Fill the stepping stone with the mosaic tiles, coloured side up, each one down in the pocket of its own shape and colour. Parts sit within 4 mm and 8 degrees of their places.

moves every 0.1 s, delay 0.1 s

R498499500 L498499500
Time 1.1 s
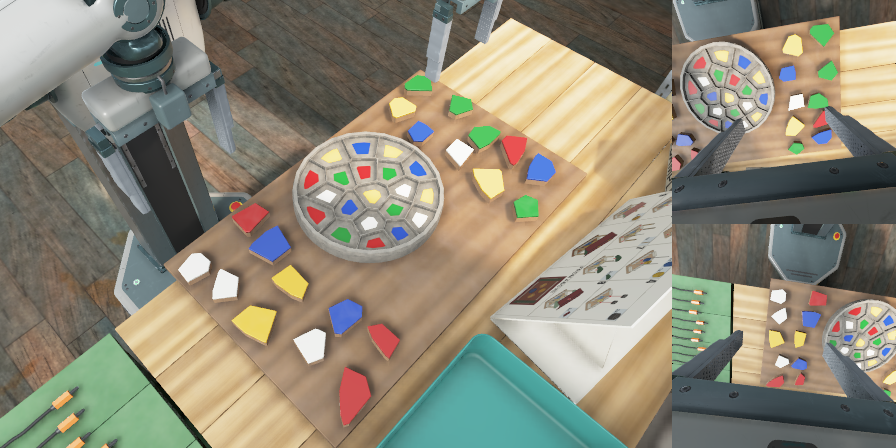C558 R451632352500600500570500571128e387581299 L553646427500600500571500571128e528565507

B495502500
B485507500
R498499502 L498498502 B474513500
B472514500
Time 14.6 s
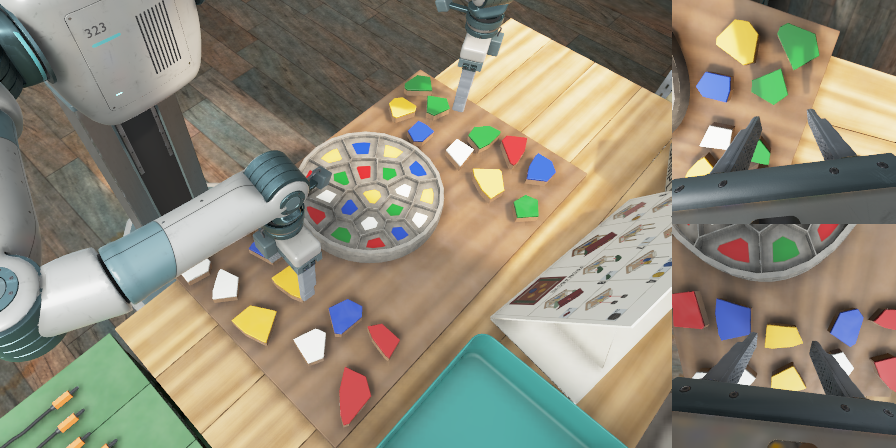C558 R481700349500600500563500422084e408633305 L571700460500600500534500594073e538632539

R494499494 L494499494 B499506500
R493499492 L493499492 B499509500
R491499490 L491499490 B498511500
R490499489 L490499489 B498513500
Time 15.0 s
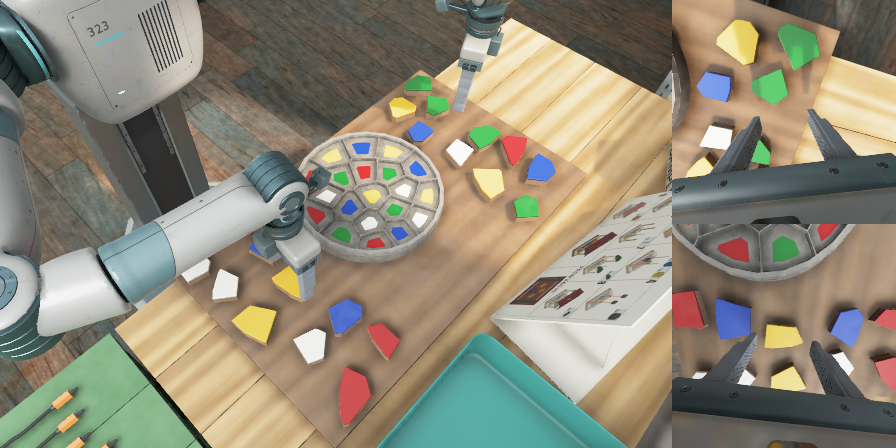C558 R481700349500600500563500422084e407633306 L571700460500600500534500594073e540633540

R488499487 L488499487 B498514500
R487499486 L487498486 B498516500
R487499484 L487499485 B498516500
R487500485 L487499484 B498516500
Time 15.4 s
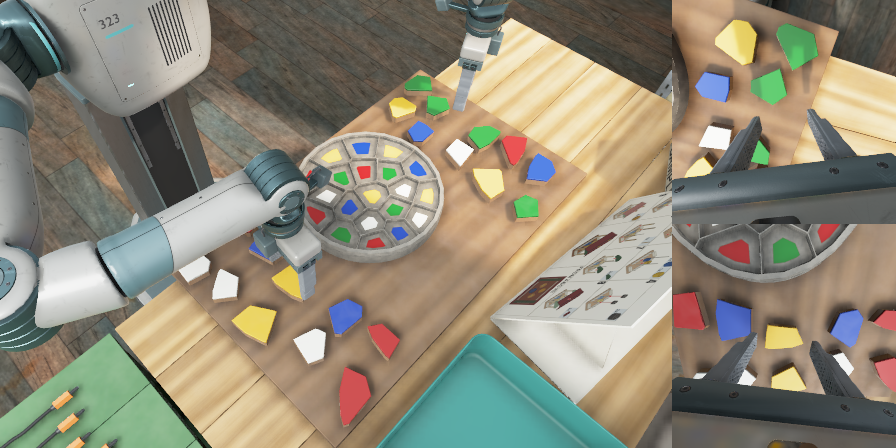C558 R481700349500600500563500422084e406633309 L571700461500600500534500594073e545633542

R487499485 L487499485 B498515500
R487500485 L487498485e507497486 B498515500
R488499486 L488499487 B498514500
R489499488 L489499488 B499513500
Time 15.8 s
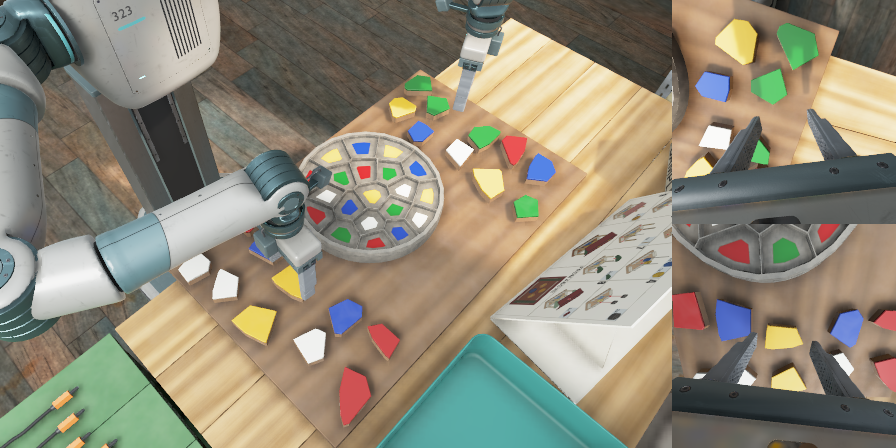C558 R481700349500600500563500422084e404633312 L571700461500600500534500594073e551633543

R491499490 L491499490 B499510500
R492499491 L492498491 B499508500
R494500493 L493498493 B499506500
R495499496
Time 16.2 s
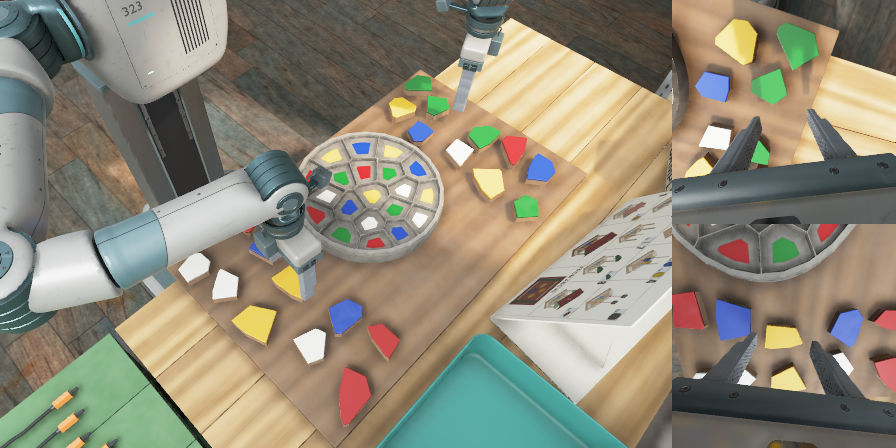C558 R481700349500600500563500422084e403634314 L571700460500600500534500594073e555632544

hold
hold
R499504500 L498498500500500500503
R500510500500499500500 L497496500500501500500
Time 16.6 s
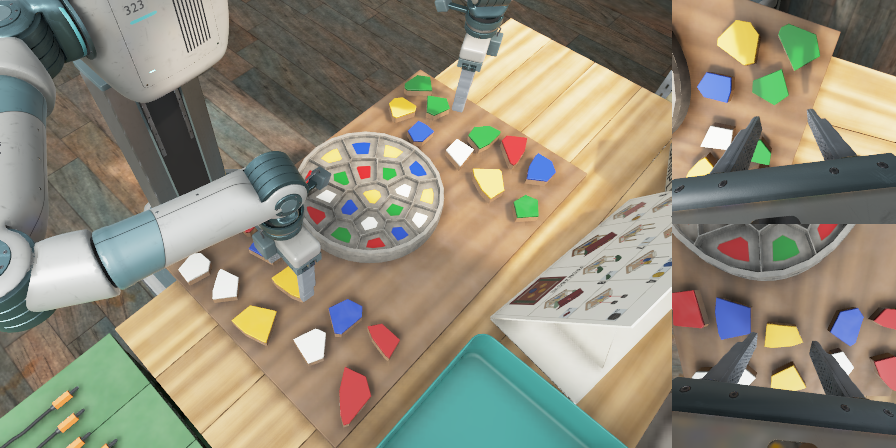C558 R481700349500600500563500422084e403634315 L571700460500600500534500594073e556632544

R500517500 L494494501500503500500
R500520500 L492491501500504500500
R499518500 L489491501500506500500
R499514500 L487491501500507500500
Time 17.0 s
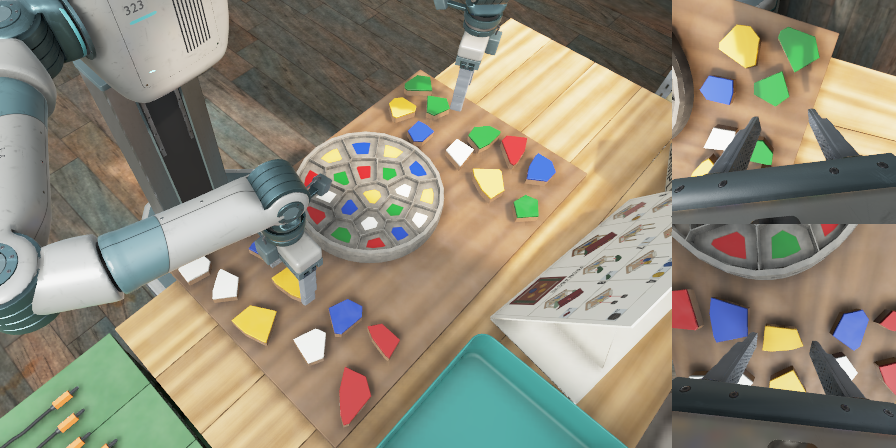C558 R481705348500600500564500423084e403636315 L570699460500600500537500593076e556632544

R498508500 L486494501500507500500
R499503500500500499460 L486496500500507500500
R499500500500500499460 L486498500500507500500
R499498500500500500460 L486499500500507500500
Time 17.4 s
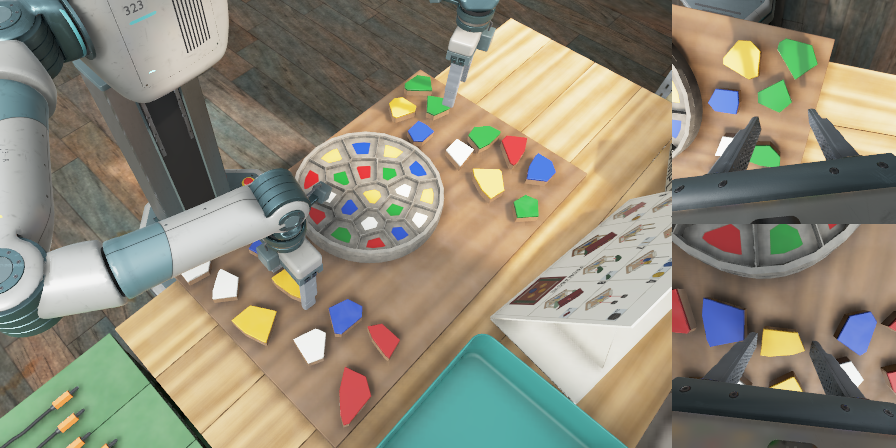C558 R481709348500600500564500423072e403639315 L565697460500600500544500590076e555632545

R499493500500500500490 L485501501500507500500
R500487500500499500490 L486504501500507500500
R502477503500497500490 L487507501500507500500
R507470507500492500500 L488508501500506500500
